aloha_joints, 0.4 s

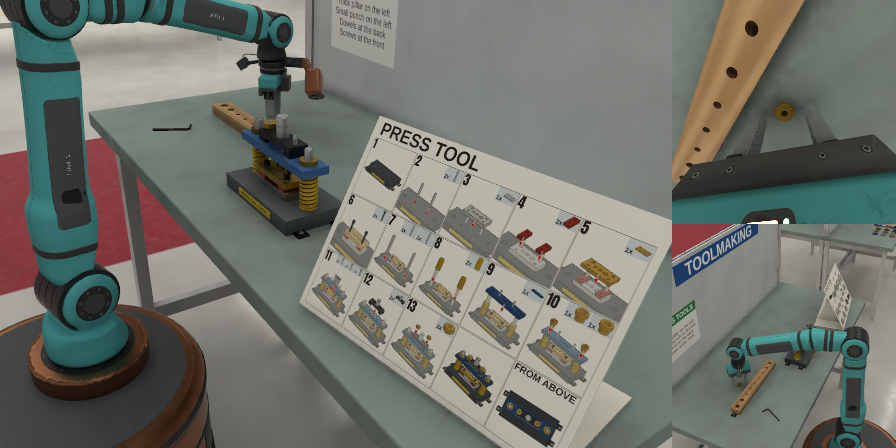R joints 9 0 107 0 73 56, 638 -94 893, 0 0 -100, 91 41 0, 52. Base. Camera -568 -1053 1418, 74 47 -48, 54 -84 3
[0.161, -0.002, 1.867, -0.003, 1.275, 0.985, 0.47, 0.000, 0.000, 0.000]

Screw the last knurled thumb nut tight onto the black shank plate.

[0.160, 0.001, 1.875, -0.003, 1.263, 0.986, 0.47, 0.000, 0.000, 0.000]
